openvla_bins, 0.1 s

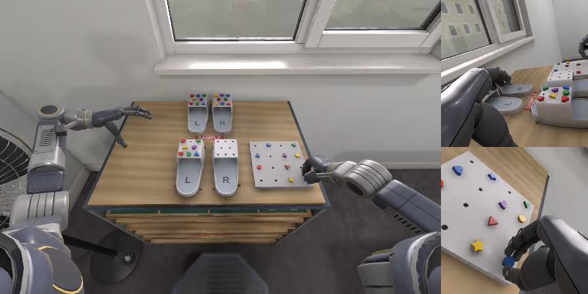R 316 107 635, 0 60 80, -1 -80 60, 12, tips 14 31 125, 24 58 125, 7 58 126, -10 41 62, -21 39 56. L -298 -56 634, 65 53 55, -67 73 9, 96, tips 15 23 117, 21 -116 118, 4 -117 119, -12 -117 115, -28 -114 95. Base. Head 0 52. Camera 622, 0 -61 -79

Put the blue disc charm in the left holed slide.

128 122 120 128 128 128 1 128 128 128 128 128 128 128 128 128 128 128 128 128 128 128 128 128 128 128 128 128 254 128 128 128 128 128 128 128 128 128 128 128 128 128 128 128 128 128 128 128 128
